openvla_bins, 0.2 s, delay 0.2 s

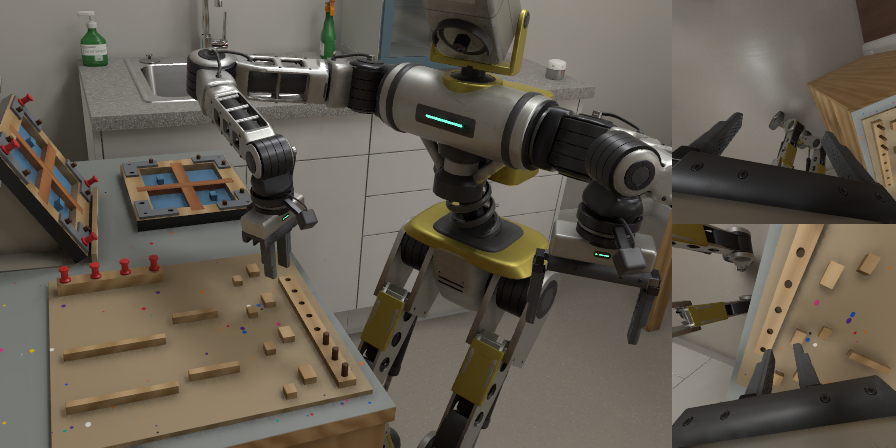R -100 71 1171, 1 83 55, -55 46 -69, 27. L 303 120 842, -5 89 45, -95 -18 24, 110. Base. Camera 671, 6 -89 -45

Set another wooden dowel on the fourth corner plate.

149 143 100 122 104 119 63 128 128 128 128 128 128 255 128 128 128
